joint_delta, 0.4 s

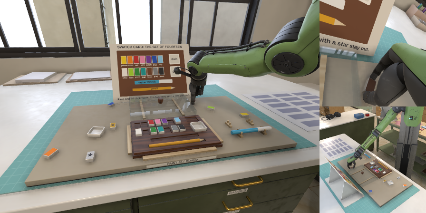R joints 18 36 55 -58 66, 484 -582 38, 2 -2 -100, 29 -96 3, 14, tips 15 26 124, 15 66 125, 6 44 72, -10 40 64. Torso joints 884. Camera 203 64 337, 54 -72 -44, -80 -60 1

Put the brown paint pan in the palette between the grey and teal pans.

R450517622441500486t501514497i501488497m500500495r500500496
